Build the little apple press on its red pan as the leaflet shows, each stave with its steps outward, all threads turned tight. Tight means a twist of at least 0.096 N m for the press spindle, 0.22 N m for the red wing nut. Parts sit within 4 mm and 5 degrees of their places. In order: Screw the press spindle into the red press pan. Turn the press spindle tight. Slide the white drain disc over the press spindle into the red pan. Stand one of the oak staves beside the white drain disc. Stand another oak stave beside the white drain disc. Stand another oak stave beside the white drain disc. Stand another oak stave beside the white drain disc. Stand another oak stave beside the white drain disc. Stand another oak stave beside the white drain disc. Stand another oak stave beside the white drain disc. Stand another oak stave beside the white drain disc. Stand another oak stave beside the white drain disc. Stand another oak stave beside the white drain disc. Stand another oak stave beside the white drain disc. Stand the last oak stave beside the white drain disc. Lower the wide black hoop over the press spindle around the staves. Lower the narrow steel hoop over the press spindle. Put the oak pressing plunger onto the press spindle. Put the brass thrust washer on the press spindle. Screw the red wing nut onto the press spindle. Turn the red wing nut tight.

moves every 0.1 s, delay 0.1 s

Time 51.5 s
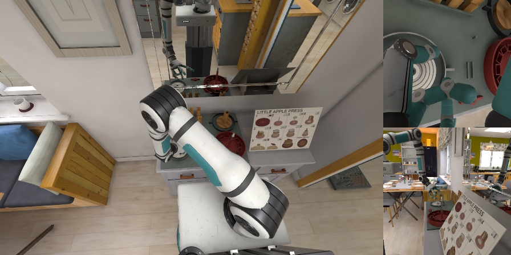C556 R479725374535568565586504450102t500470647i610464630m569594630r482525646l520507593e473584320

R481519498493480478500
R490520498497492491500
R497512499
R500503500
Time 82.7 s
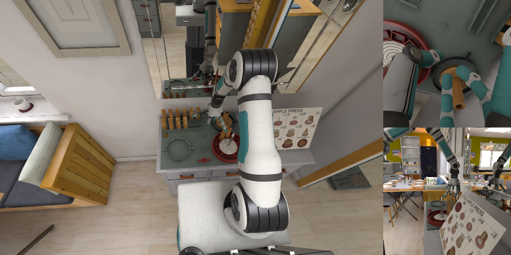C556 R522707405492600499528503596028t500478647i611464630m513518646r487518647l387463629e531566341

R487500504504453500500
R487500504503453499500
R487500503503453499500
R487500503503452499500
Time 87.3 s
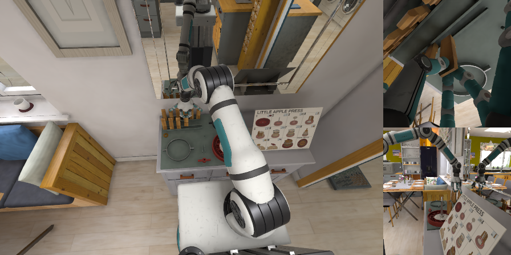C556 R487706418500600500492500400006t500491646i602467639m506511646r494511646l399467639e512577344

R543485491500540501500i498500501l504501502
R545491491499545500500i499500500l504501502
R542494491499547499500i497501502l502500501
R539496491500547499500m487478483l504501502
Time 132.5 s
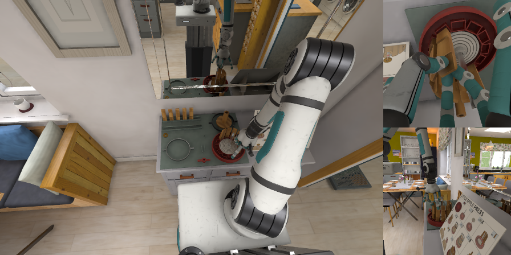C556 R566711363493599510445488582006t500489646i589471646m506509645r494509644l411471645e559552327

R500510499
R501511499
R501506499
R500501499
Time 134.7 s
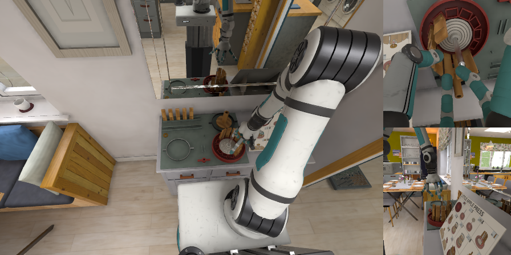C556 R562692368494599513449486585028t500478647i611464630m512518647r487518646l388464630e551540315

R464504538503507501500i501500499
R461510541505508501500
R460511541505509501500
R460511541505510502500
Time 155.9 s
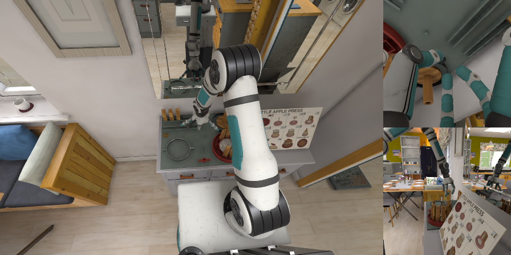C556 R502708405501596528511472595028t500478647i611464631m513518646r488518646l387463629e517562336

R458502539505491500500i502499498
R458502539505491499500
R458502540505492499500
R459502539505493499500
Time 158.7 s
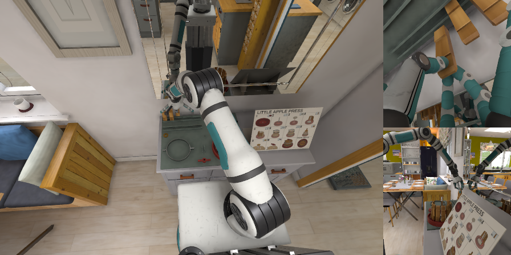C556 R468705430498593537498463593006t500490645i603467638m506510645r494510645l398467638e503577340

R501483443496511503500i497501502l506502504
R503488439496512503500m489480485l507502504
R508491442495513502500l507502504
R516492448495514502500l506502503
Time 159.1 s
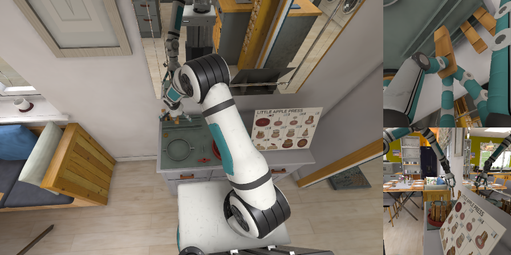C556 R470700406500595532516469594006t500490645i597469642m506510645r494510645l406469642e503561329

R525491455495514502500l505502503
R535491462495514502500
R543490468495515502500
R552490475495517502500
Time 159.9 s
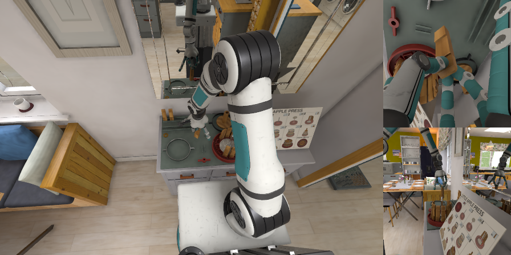C556 R510692381506598517561483578006t500490645i597469642m506510645r494510645l411471645e522543318

R562493485496517499500
R555502485497514499500
R546514485497511499500
R534528484498510499500
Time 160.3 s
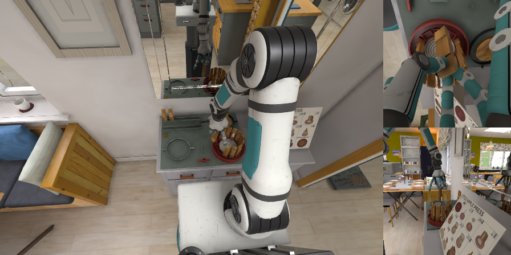C556 R534693375509599510576486563006t500490645i597469642m506509645r494510645l411471645e532542319

R523538483498509499500
R514537485499505499500
R509530489500502500500r509479485
R505516493500501500500
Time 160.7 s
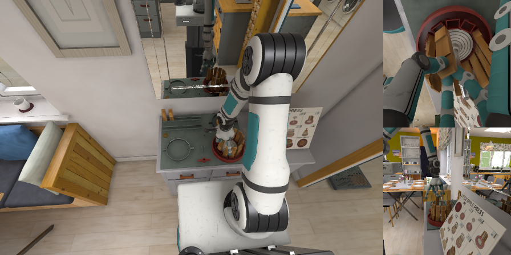C556 R541709368511599508581487557006t500490645i597469642m506509645r494509645l411471645e536551329

hold
R500499499
hold
hold
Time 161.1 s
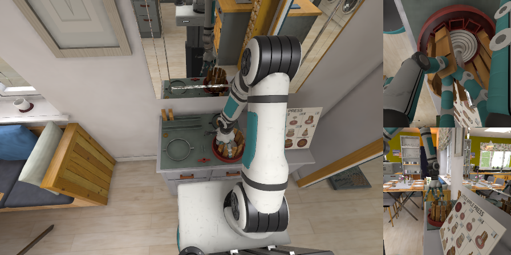C556 R541710368511599508582487556006t500489645i597469642m506509645r494509645l411471645e535552330

Rt500526480m491480486
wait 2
R502500498
R502501498500499500500
R501502498
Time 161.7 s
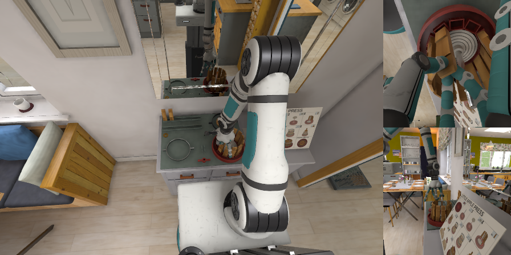C556 R541711368511599508581487557006t500489645i597469642m506509645r494509645l411471645e536552330

R501503499m492480486r508479486
R501505499
R501508499
R500511499
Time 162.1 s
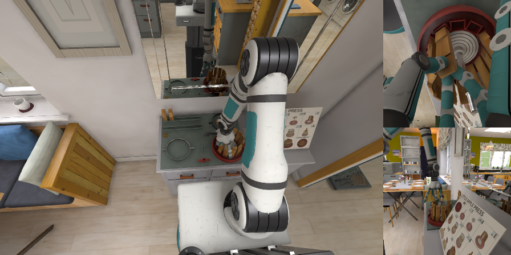C556 R541713368511599507581487557006t500489645i597468642m506509645r494509645l411471645e536554332

R500510499
hold
hold
hold
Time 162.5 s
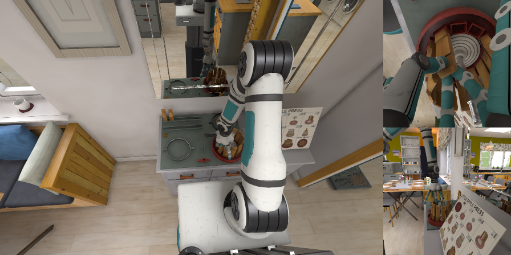C556 R541716368511599507581487557006t500489646i597468642m506509645r494509645l411471645e535556334

hold
R501499499t500515491i501500499m496489494r504489494
R501498499t500499500i501500500m500499500r500499500
Ri501500500m500501500r500501500
R501498499t500500499
R501497499t500501499m500501499r500501499
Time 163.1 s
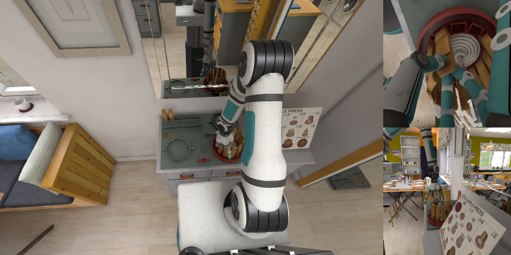C556 R541716368511599507581487557010t500486647i597469642m507510646r493510646l411471645e535556334

R501496499t500500499i501499499m501501499r499501499l498499499
R501490499t500496499i503499498m503503500r497503500l497499499
R500484499t500491500i509497493m505506501r495506501l488496493
R499482500i508497494l487496492
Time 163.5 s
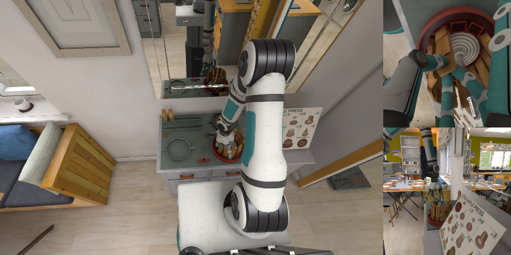C556 R541712368511599508581487557015t500484646i596469643m509513645r491512645l408470644e535552331

R495482503t500496501i512496491m503504501r497504501l489496492
R483486513501497500500l490497492
R471492524501493501500l490497492
R461498531501489501500
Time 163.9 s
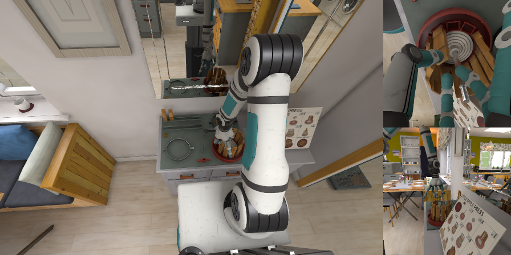C556 R536706372511599509579486560027t500478647i607465635m512517646r488517646l394465635e531550328

R456501535502485500500i504499496
R455502536504482500500i504499496l499499499
R455502535504481501500
R455502535504480500500
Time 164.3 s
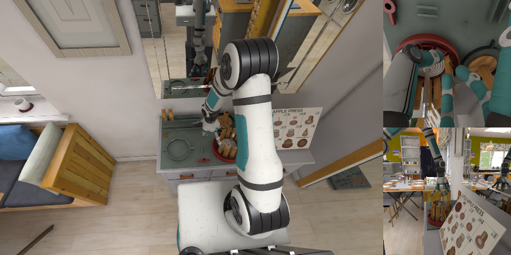C556 R516707388508599514563484576027t500478647i609465633m513517646r488517646l388463630e521556332

R455502536505479499500
R455503536505479499500
R455503536505479499500
R455502536506479499500
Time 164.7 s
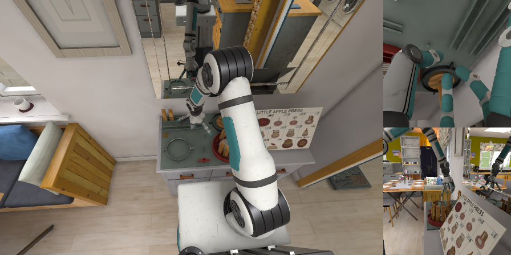C556 R496708404504597522536478591027t500478647i609465633m513517646r488517646l388463630e512564336

R456502536506480498500
R456502536505482498500
R455502536505484498500
R456502535505486498500
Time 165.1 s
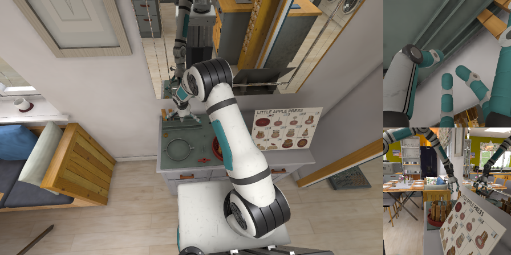C556 R475710421500595530507470595027t500478647i609465633m513517646r488517646l388463630e503576340

R458502533504488498500
R467501527503493499500
R477500519
R490499509
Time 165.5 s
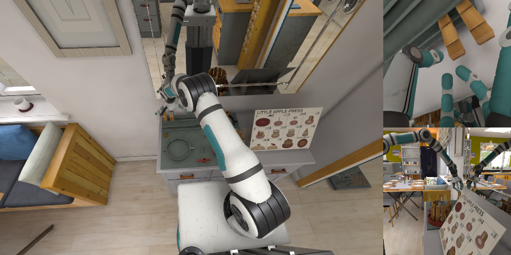C556 R458711435498594534492466594027t500478647i609465633m513517646r488517646l388463630e498590342

R498498502
R501498499
hold
R501500499t500502500m500499500r501499500
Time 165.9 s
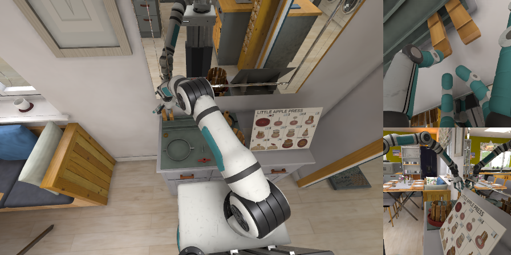C556 R456711436498594534493466594027t500478647i609465633m513517646r488517646l388463630e497591343

R501507499t500505500m498497500r502496500
R501514499500501500500t500505500
R502515499t500505500m497497500r503496500
R502513498t500505500m497496500r503496500
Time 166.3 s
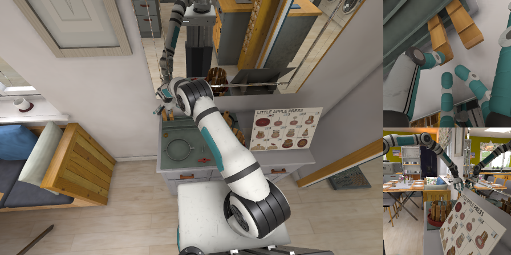C556 R456715436498594534493466594020t500483647i609465633m511515646r489514647l388463630e496595343

R501508499t500505500r503496500
R501504499t500505500m497496500r503496500
Rt500500499m497496500r500499500
Rt500506496m497495497r503495496
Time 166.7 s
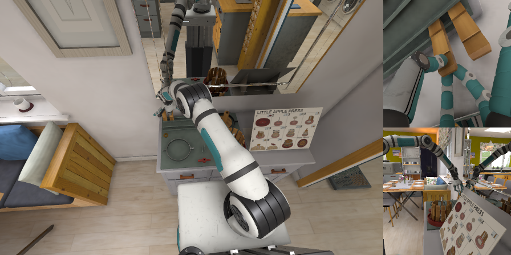C556 R456719436498594534493466594012t500487647i609465633m508512647r492512648l388463630e496597344

Rt500517489i501499499m492488491r509486490l502501502
Rt500526481i498500501m488482484r514480483l505502505
R501498499t500527480i496501504m487481483r514479483l507503506
Ri495502504l507503506
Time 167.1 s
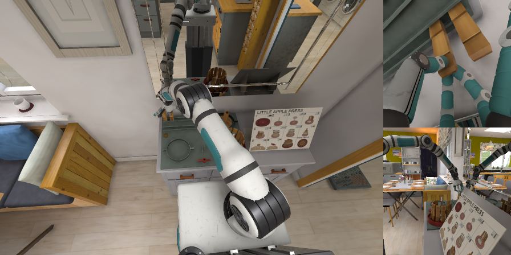C556 R456719436498594534493466594007t500490645i606465635m506510646r494510646l391464632e496597344

R501497499i496502503l506502505
Rt500525482i496502503m488480484l506502505
Ri495502503r512478483l506502504
Ri495501503l503501502
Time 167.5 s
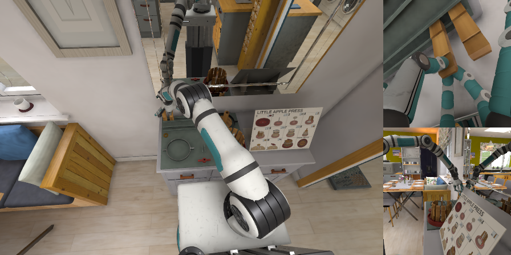C556 R456719436498594534493466594007t500490645i601467639m506511645r494511646l398467639e496597344

Ri496501503l502500501
Ri495501503l503501502
R501490499i498501501
R501476499i501500499m489480484
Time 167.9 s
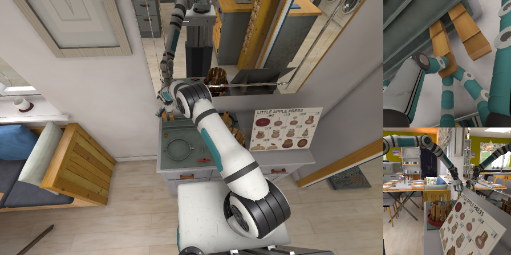C556 R456718436498594534493466594007t500490645i595469643m506511645r494510646l402468641e496595344

R502466491500502501500i500500499
R504465477499506502500t500525481i498501501
R506471462498510503500t500526480i496501502m489482486r511480485
R508479447496514503500i495501502
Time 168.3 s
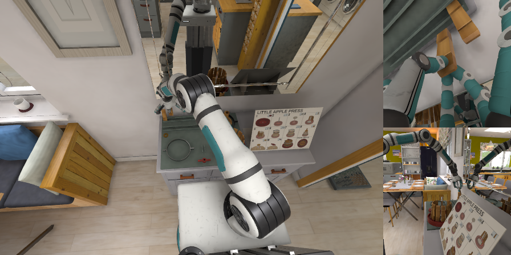C556 R457705430498594534500466594005t500489646i594470643m506509644r494509645l404469642e498579338

R511486441495518504500
R513490442495520504500
R519492447495520503500
R526492454495520503500
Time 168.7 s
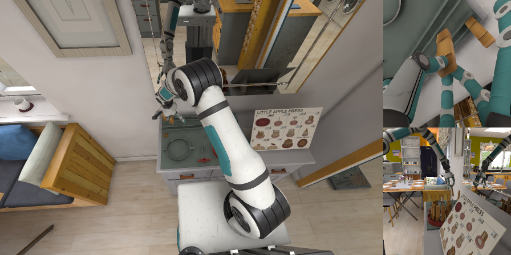C556 R462699405501596528527473592005t500489646i589470645m506509644r494509645l404469642e499562328

R535491462495522503500
R544490470495523503500i500501500m490482486r510480485
R552490478495524503500
R559490485495526502500
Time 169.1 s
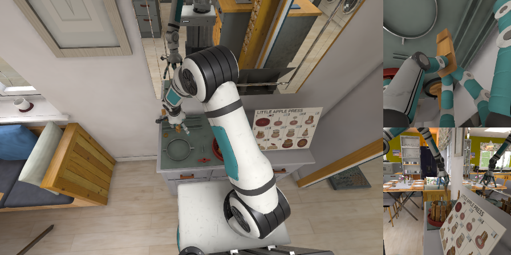C556 R478695390504598521557481580005t500489646i589471645m506509644r494509645l404469642e508552323

R563490490495528502500
R564490492495528501500
R564490493495526500500
R564491494496525500500t500527479m491482487r509480485
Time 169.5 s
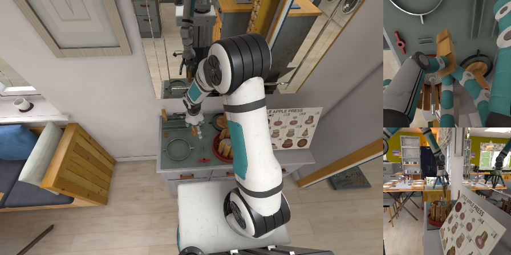C556 R505691385507599511585488551005t500489646i589471645m506509644r494509645l404469642e521546321

R561497493497523499500
R554507490498519499500
R542521489498516498500
R531535487498514498500
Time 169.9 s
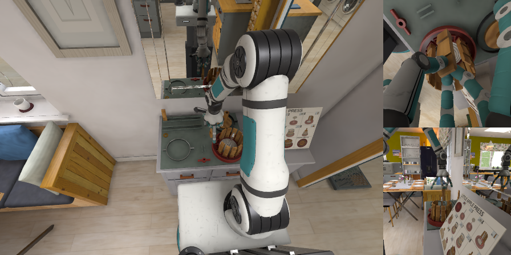C556 R530693382510599504597489521005t500489646i589471645m506509644r494509645l404469642e531546324

R520539487499510499500
R513535488500506499500
R508523491r508480486
R503509496
